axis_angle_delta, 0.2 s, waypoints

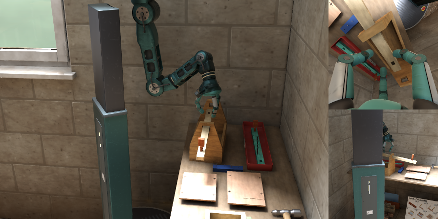R 298 -216 230, 7 7 -99, 8 99 8, 53, tips 0 -36 153, 30 17 152, -30 18 153. Base. Camera -508 -1660 921, 34 86 -38, 93 -38 -1

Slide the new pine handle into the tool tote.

position: 0.1 -0.1 -0.4; thumb: 0.0 0.0 0.0; index: -0.1 0.0 0.0; middle: 0.0 0.0 0.0
base: 0.0 0.0 0.0
